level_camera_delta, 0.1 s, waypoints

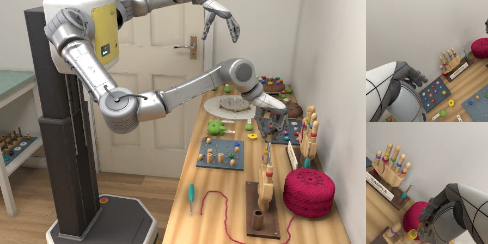R 266 494 956, 3 100 -1, 100 -3 2, 10, tips 16 35 134, 26 60 135, 7 64 136, -11 47 60. L 141 292 1376, 0 100 0, -98 0 22, 104, tips 9 10 133, 25 -112 135, 6 -113 135, -11 -113 131. Base. Camera 731, 0 43 90, 100 0 0

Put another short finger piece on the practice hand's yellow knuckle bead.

R501507499501501500490t500515496i499494498m500492497r500500500 L500500501500500500500 B500500500
